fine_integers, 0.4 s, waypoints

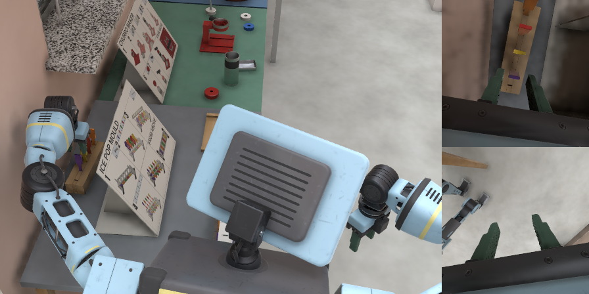R 416 -269 193, 0 0 -100, 79 -62 1, 54. L 629 599 138, 24 2 -97, 3 -100 -1, 37. Base. Camera -515 -68 1316, 72 13 -68, 20 -98 2
41637,-26858,19305,28176,13750,28,5359,62943,59885,13833,-31012,-424,-3806,3705,0,0,0

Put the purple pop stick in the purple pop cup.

41644,-26828,19280,28175,13751,22,5359,62764,59919,10028,-31018,-438,-3801,3705,11,16,-4
